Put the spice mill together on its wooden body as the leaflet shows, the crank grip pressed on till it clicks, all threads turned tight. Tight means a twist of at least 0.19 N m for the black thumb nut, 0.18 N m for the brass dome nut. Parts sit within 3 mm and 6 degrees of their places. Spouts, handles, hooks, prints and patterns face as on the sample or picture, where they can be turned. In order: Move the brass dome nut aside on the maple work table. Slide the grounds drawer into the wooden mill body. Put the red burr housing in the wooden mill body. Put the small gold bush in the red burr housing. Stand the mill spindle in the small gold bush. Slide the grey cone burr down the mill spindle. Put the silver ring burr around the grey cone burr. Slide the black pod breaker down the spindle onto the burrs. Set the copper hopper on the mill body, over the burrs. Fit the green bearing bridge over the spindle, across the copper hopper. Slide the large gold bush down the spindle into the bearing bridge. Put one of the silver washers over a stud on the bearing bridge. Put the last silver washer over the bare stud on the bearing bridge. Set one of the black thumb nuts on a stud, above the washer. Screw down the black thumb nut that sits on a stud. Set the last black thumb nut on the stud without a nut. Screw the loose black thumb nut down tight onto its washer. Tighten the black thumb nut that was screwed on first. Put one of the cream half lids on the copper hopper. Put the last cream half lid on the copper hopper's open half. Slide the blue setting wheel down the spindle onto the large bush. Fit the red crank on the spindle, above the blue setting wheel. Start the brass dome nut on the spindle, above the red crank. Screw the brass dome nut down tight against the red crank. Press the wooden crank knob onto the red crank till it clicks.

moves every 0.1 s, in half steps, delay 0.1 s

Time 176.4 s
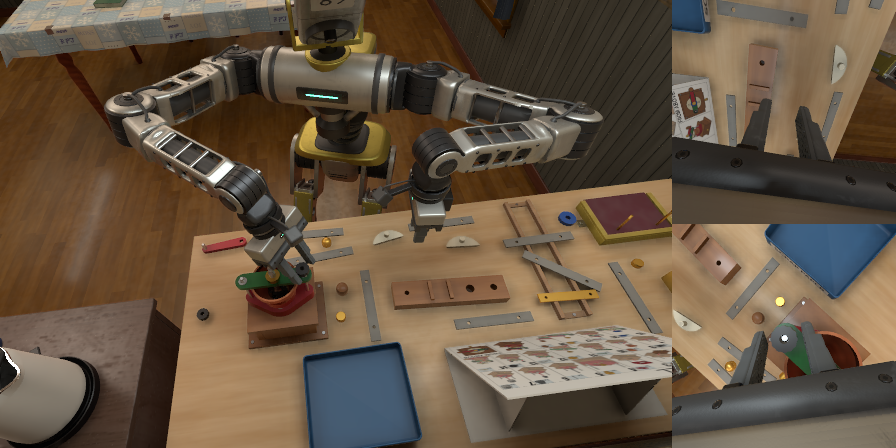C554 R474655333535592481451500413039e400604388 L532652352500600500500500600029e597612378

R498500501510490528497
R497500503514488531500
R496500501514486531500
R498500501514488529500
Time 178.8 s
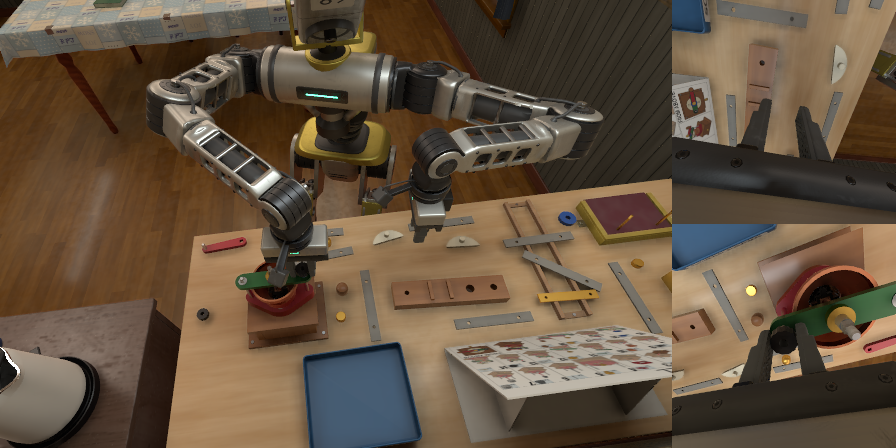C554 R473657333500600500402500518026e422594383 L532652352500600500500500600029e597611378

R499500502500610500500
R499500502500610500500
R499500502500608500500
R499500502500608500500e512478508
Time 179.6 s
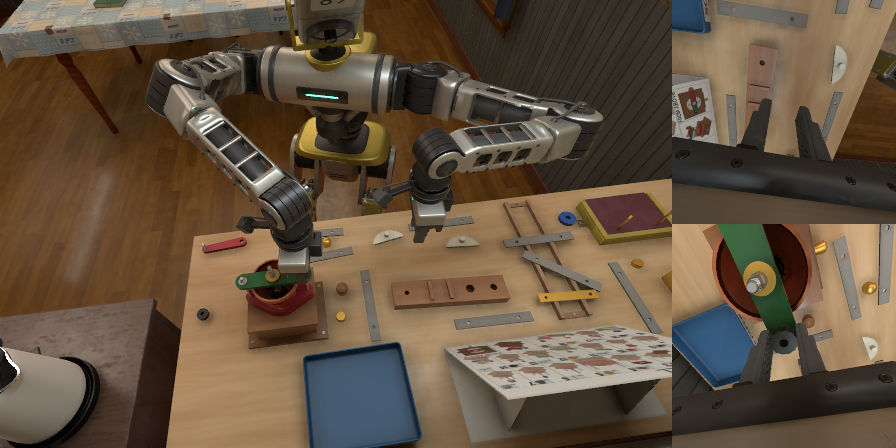C554 R474657333500600500529500596026e426587386 L532652352500600500500500600029e597611378

R499500502500544500500
hold
hold
R499500502500498500510
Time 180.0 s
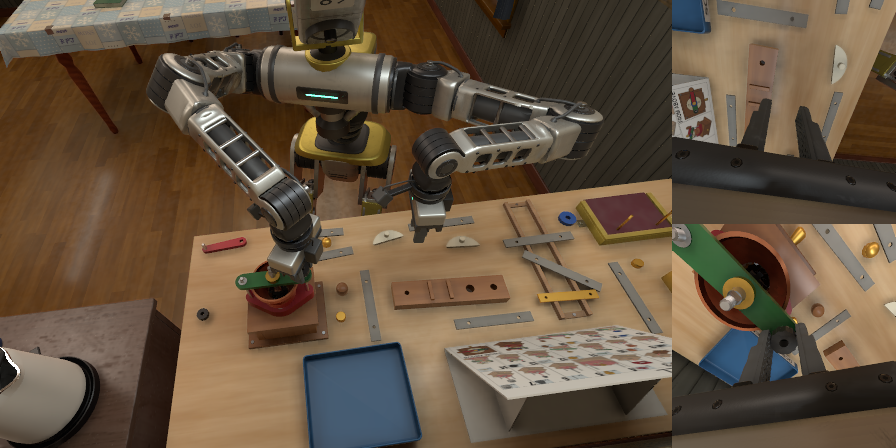C554 R474657333500600500540500592026e427586386 L532652352500600500500500600029e597611378

R499500502500498500506
R500498500500496500500
R501498498500484500500
R501500498500466500500
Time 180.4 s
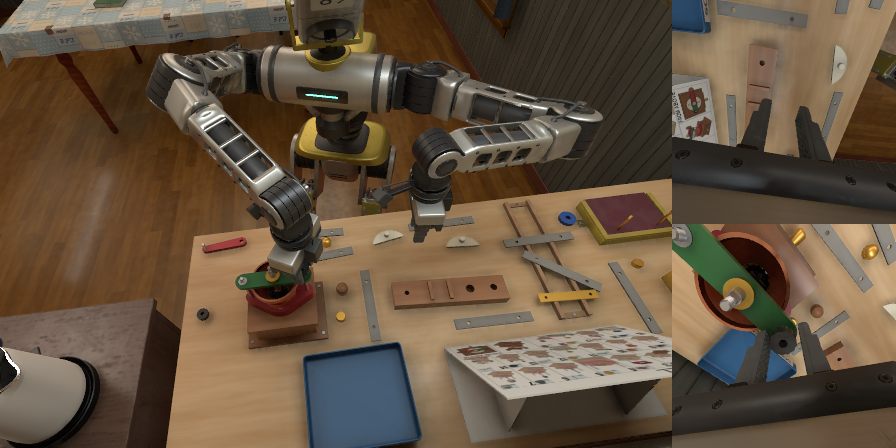C554 R474657333500600500532500595032e427586386 L532652352500600500500500600029e597611378

R498502499500436500500
R500500500500408500500
R500500500500396500500
R500500500500394500500
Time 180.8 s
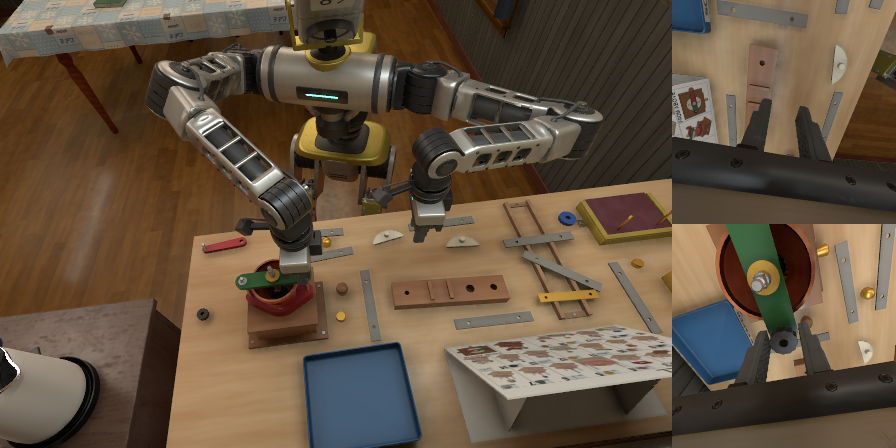C554 R473657333500600500477500597032e425590385 L532652352500600500500500600029e597611378

R500500500500392500500
R500500500500392500500
R500500500498394499500
R500500500500394500500
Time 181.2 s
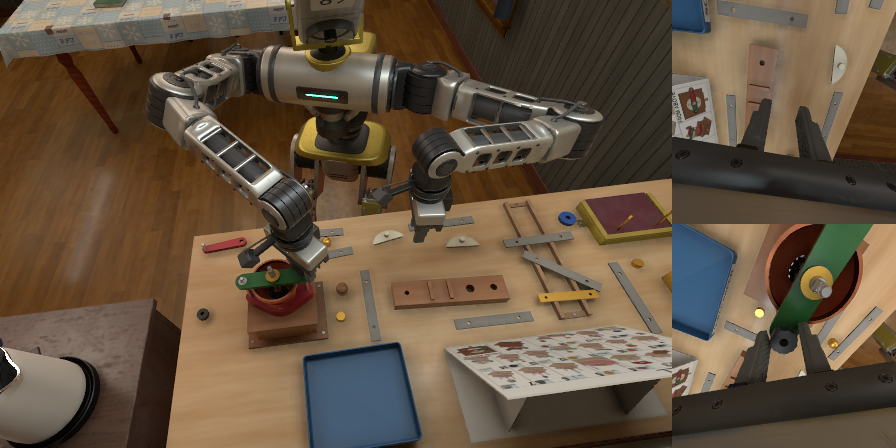C554 R473657333500600500415500552032e422593384 L532652352500600500500500600029e597611378

R500500500500392500500e497510497
R500500500500392500500
R500500500500392500500
R500500500500392500500
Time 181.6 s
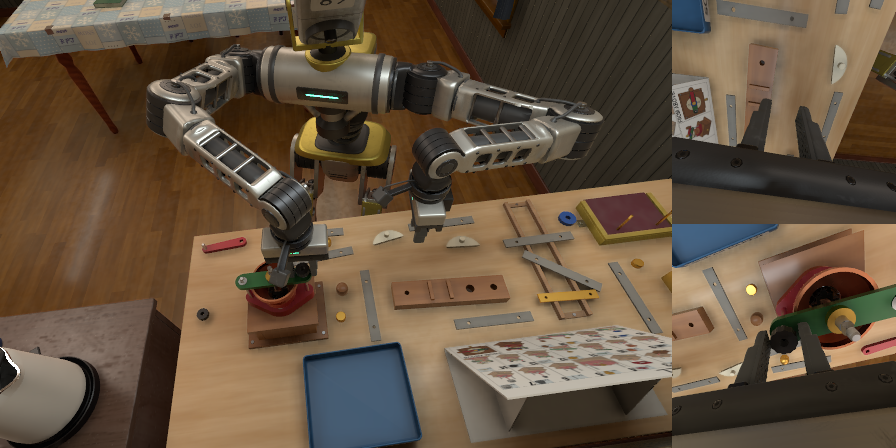C554 R473657333500600500403500476032e421596383 L532652352500600500500500600029e597612378

R500500500500394500500
R500500500500394500500
R500500500500392500500
R500502500500392500500
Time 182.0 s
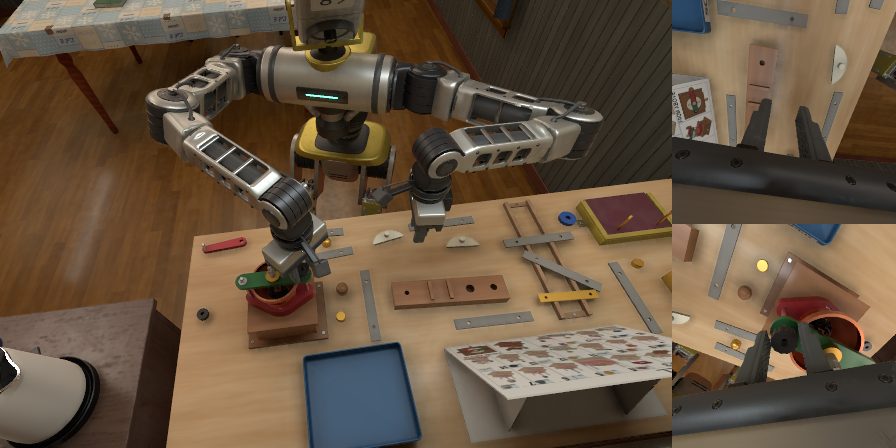C554 R473657333500600500448500415032e420599382 L532652352500600500500500600029e597612378

R500500500500394500500
R500500500500394500500
R500500500500392500500
R500500500500392500500e498504499
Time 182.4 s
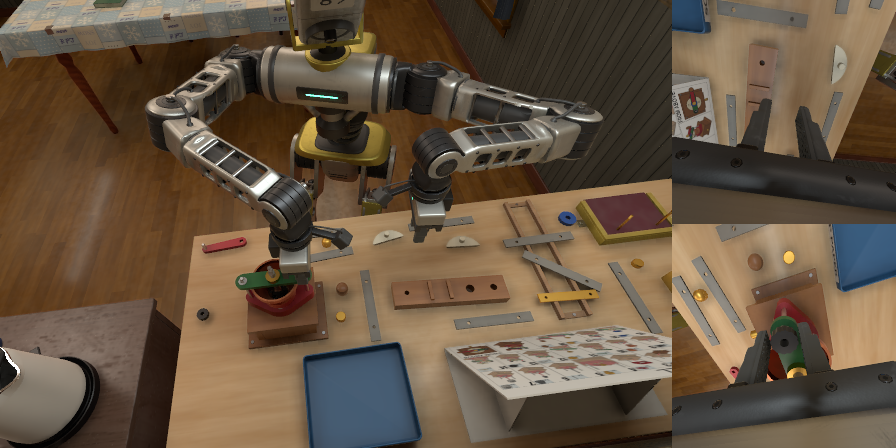C554 R473657333500600500523500403032e419602381 L532652352500600500500500600029e597612378

R500500500500392500500
R500500500500394500500
R500502500500394500500
R500500500500392500500
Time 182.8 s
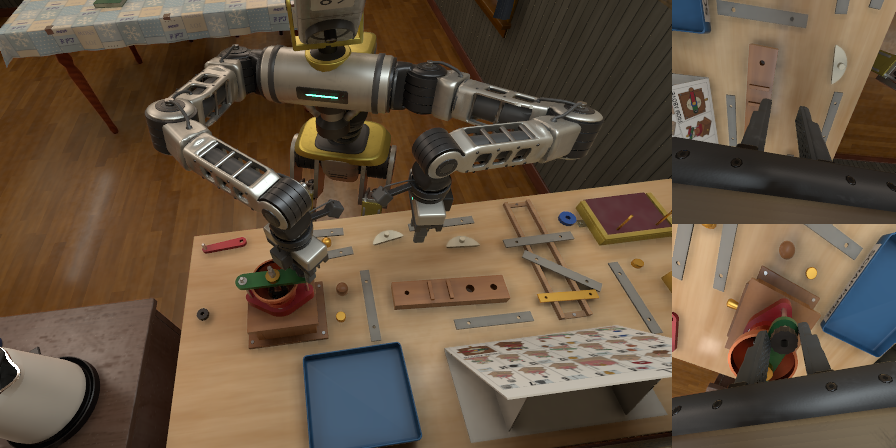C554 R473657333500600500585500447032e419604381 L532652352500600500500500600029e597611378

R500500500500392500500
R500500500500394500500
R500500500500394500500
R500500500500400500500
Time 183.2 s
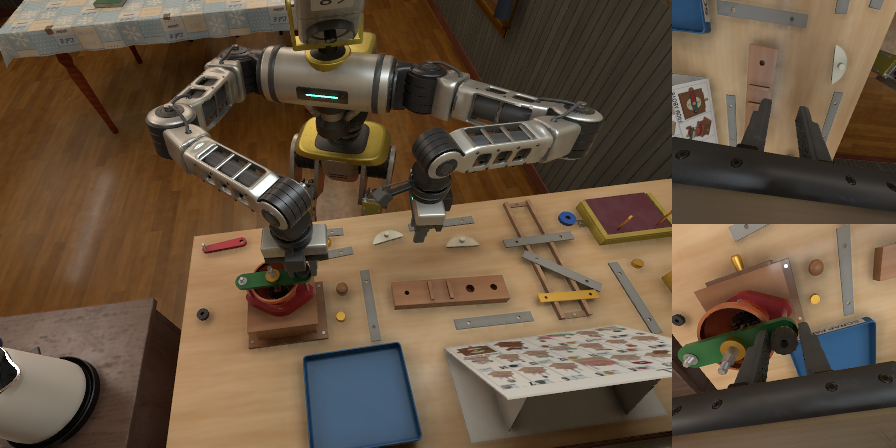C554 R473657333500600500597500523032e419606381 L532652352500600500500500600029e597611378

R500500500499436502500
R500500500500476500500
R500500500500496500500
R500500500500500500468
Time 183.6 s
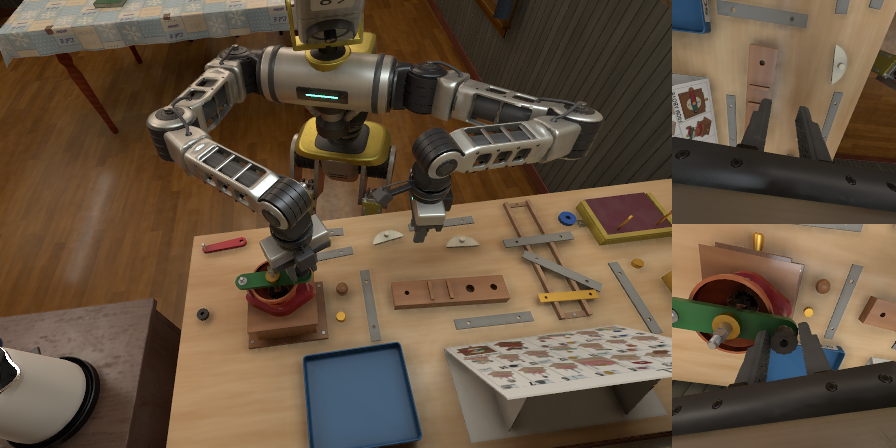C554 R473657333500600500587500550032e419607380 L532652352500600500500500600029e597611378

hold
hold
hold
R500500500500508500500
R500500500500546500500
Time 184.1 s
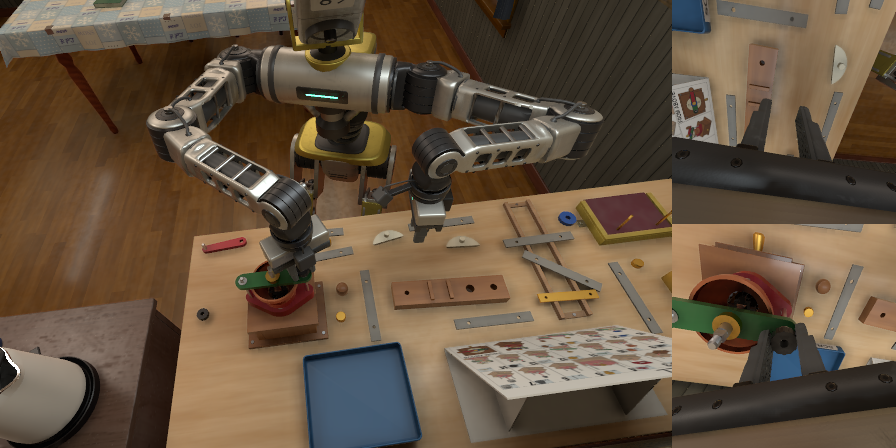C554 R473657333500600500587500549026e419607380 L532652352500600500500500600029e597611378

R500500500500586500500
R500500500500608500500e501486502
R500500500500612500500
R500500500500612500500
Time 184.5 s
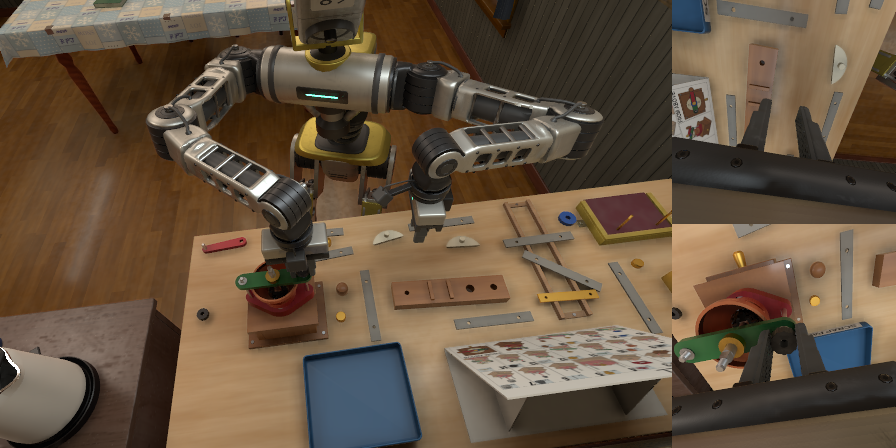C554 R473657333500600500598500479026e419605381 L532652352500600500500500600029e597611378

R500500500500612500500
R500500500500614500500
R500500500500614500500
R500498500500612500500
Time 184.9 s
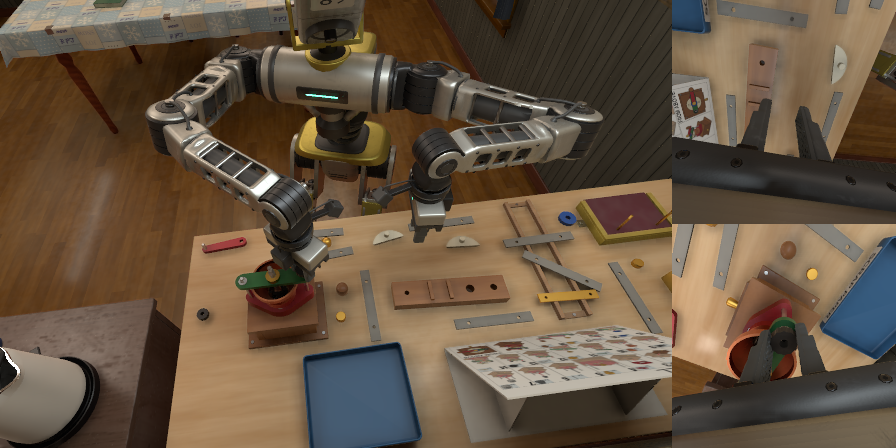C554 R474657333500600500559500420026e419603381 L532652352500600500500500600029e597611378

R500498500500612500500e503484503
R500498500500612500500
R500498500500612500500
R500498500500612500500
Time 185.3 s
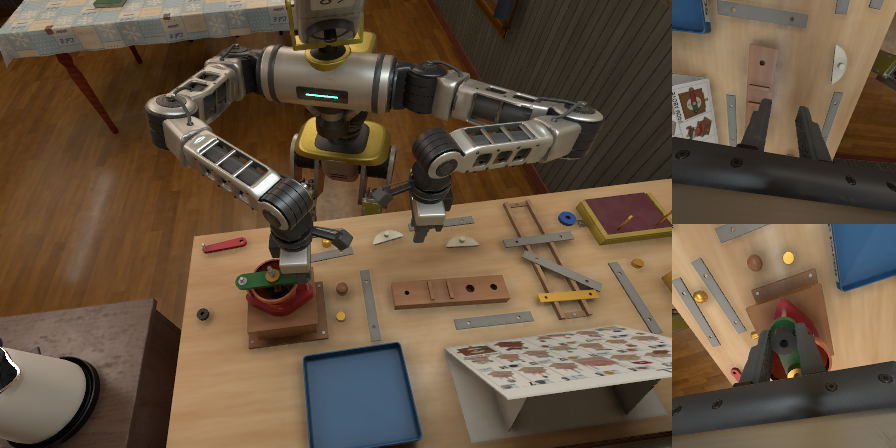C554 R474657333500600500482500402026e420600382 L532652352500600500500500600029e597611378

R500498500500614500500
R499498502500614500500
R499498502500612500500e505480506
R499498502500612500500
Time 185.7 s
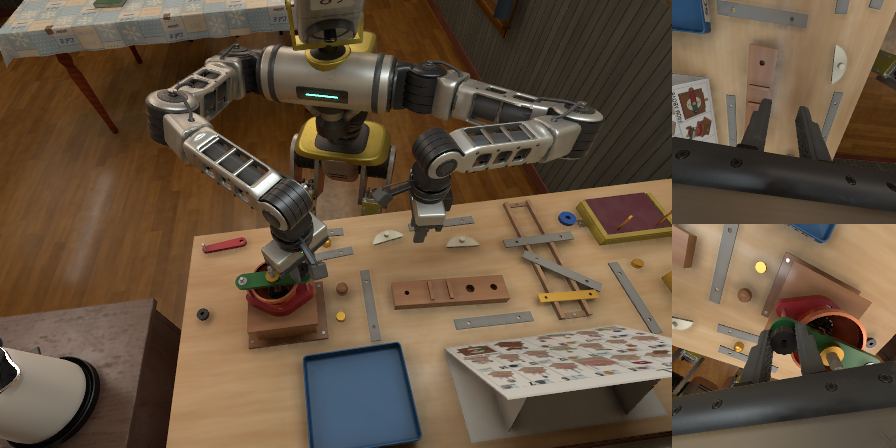C554 R473657333500600500415500447026e421597382 L532652352500600500500500600029e597611378

R499498502500612500500
R499498502500612500500
R499498502500612500500
R499498502500612500500
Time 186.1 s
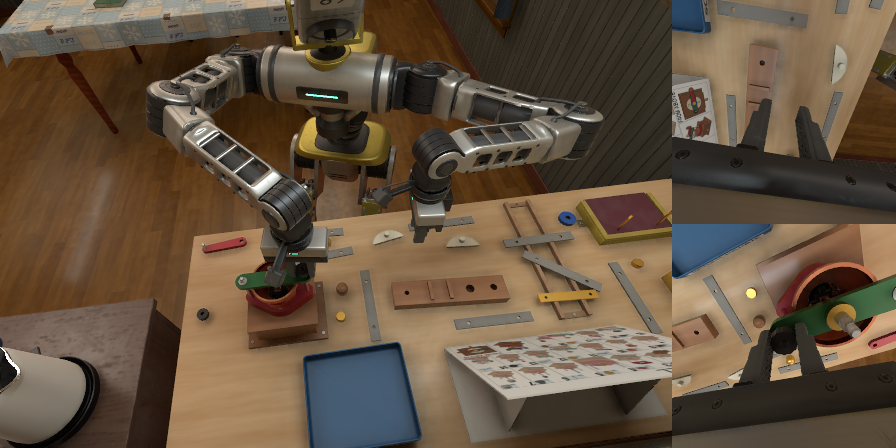C554 R473657333500600500406500535026e422594383 L532652352500600500500500600029e597611378

R499498502500612500500
R499498502500614500500e512476508
R500498500500614500500
R500498500500612500500
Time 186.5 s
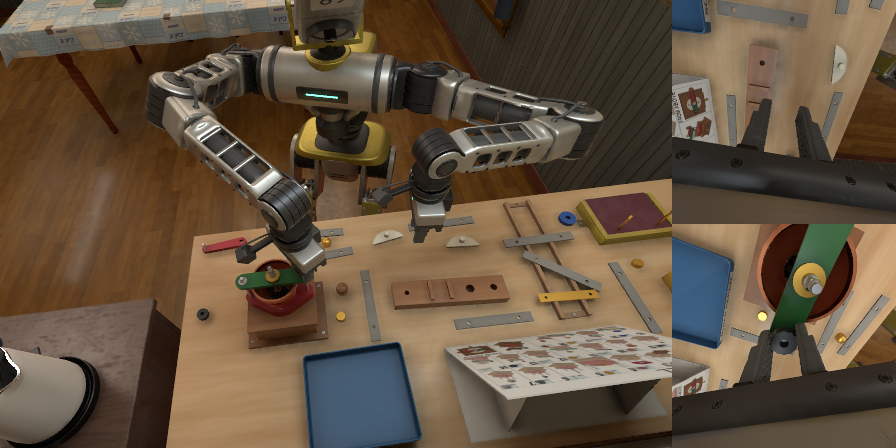C554 R473657333500600500462500593026e424590385 L532652352500600500500500600029e597611378

R500498500500612500500
R500498500500612500500
R500498500500606500500
R500498500500568500500
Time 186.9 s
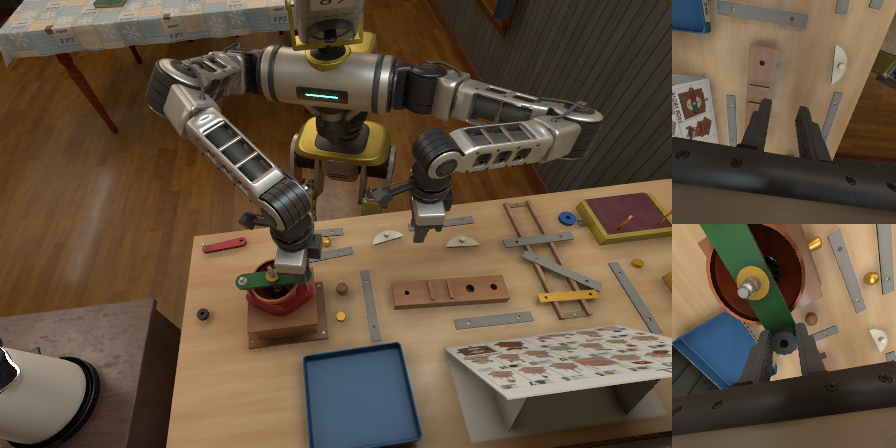C554 R473657333500600500532500595026e427587386 L532652352500600500500500600029e597611378

hold
hold
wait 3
R500496500
hold
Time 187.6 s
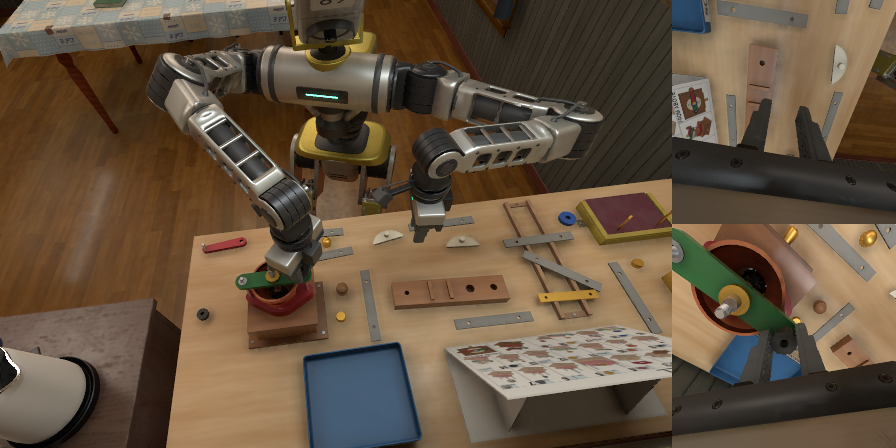C554 R473657333500600500550500586026e427586386 L532652352500600500500500600029e597611378

hold
R500496500500500500510
R500496500500500500506
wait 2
R500500500500476500500
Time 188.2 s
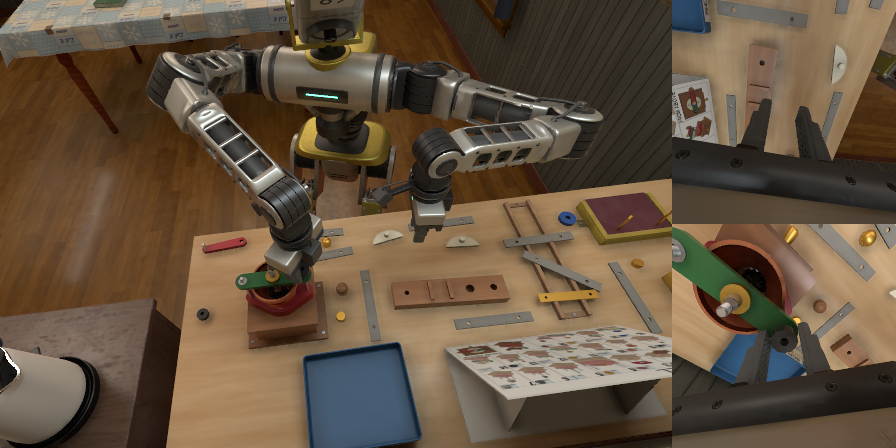C554 R473657333500600500550500586032e427586386 L532652352500600500500500600029e597611378

R500500500500432500500
R500502500500400500500
R500502500500390500500
R500500500500388500500
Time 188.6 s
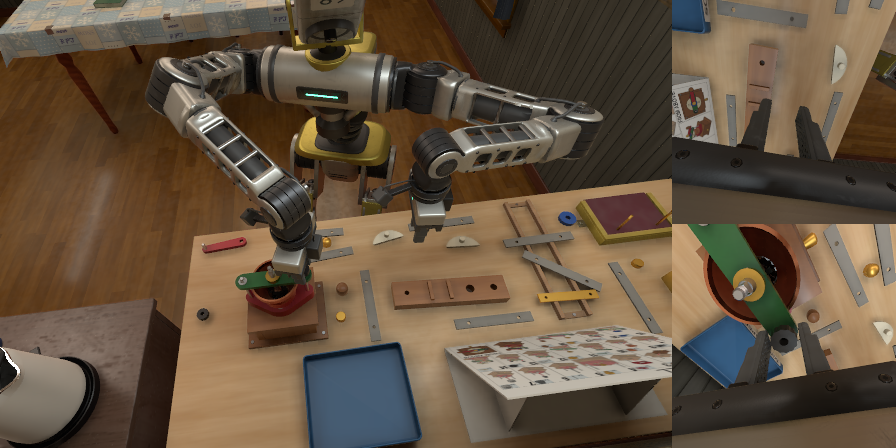C554 R473657333500600500500500600032e425589385 L532652352500600500500500600029e597611378

R500500500500388500500
R500500500500388500500
R500500500500388500500
R500500500500388500500
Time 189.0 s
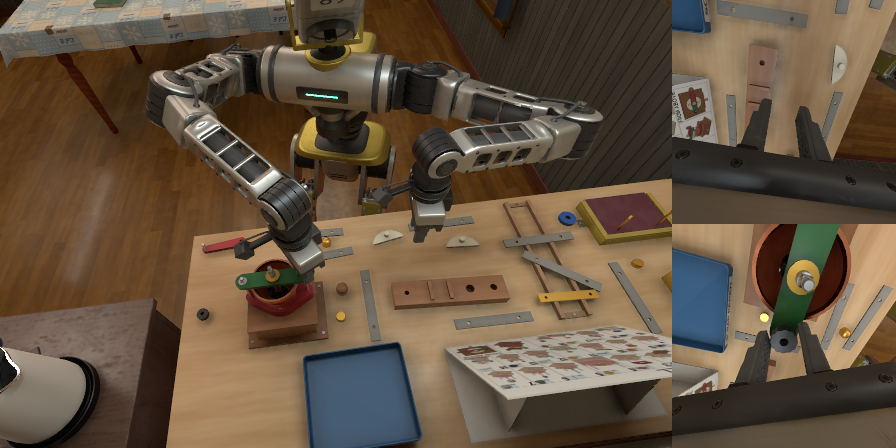C554 R473657333500600500427500569032e422593384 L532652352500600500500500600029e597611378

R500500500498388499500
R500500500500388500500e496508499
R500500500500388500500
R502500501500388500500
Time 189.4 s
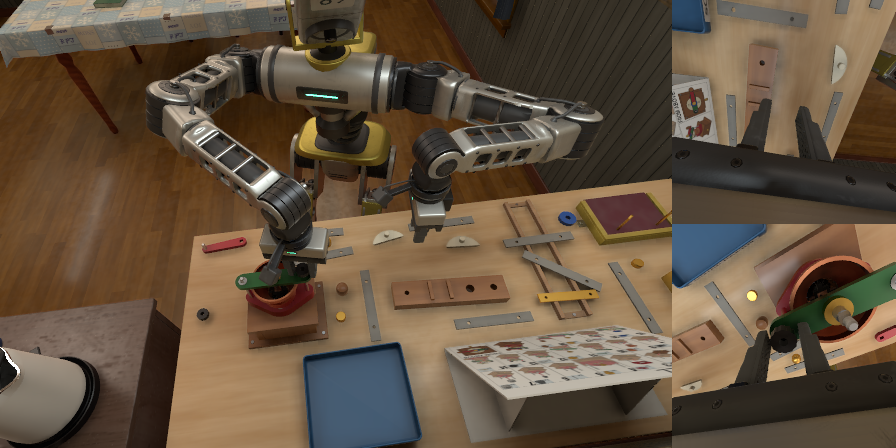C554 R473657333500600500400500493032e421596383 L532652352500600500500500600029e597611378

R500500500500388500500
R500500500500388500500
R500500500500388500500
R500500500500388500500
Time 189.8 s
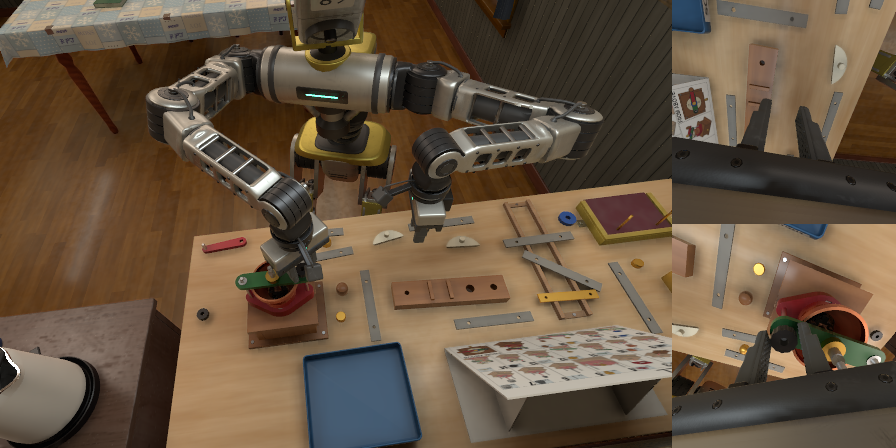C554 R474657333500600500437500423032e420599382 L532652352500600500500500600029e597611378

R500500500500388500500
R500500500500388500500
R500500500500386500500
R500500500500386500500
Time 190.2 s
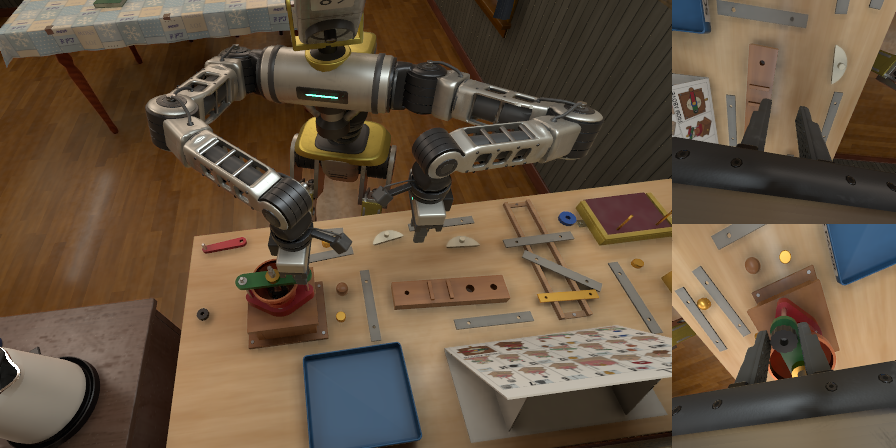C554 R473657333500600500514500401032e420602381 L532652352500600500500500600029e597611378

R500502500500388500500
R500500500500388500500e498504499
R500500500500388500500
R500500500500388500500
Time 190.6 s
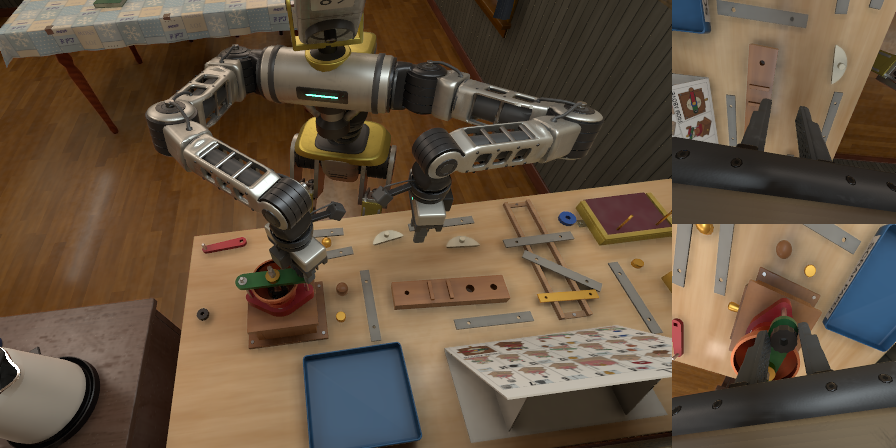C554 R473657333500600500582500443032e419604381 L532652352500600500500500600029e597611378

R500500500500388500500
R500500500500388500500
R500500500500388500500
R500500500500412500500
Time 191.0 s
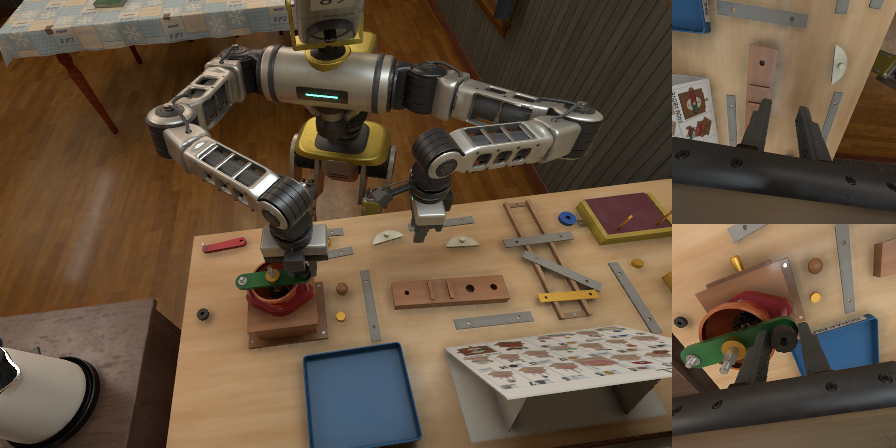C554 R473657333500600500598500521032e419606380 L532652352500600500500500600029e597611378

R500500500500456500500
hold
hold
R500500500500500500468
